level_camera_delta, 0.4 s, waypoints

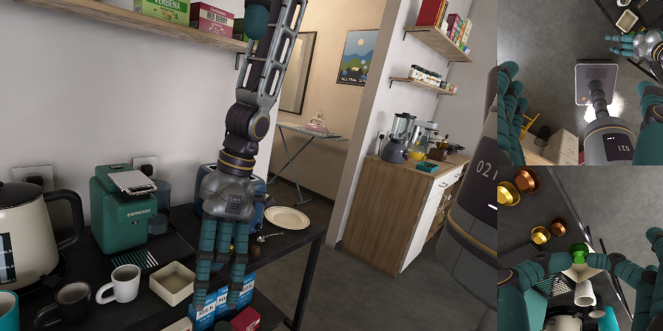R -43 426 556, -15 99 -7, 28 -3 -96, 21, tips 0 -27 208, 37 124 232, 0 22 211, -37 139 226. L -7 -78 257, 0 100 0, 5 0 100, 202, tips 0 120 232, 37 -117 234, 0 -117 234, -37 -117 234. Camera 502, 4 30 95, 99 -13 0

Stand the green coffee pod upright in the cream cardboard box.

R450503472499513505485t500504498i500500500m500493497r500503498 L500500500500500500500
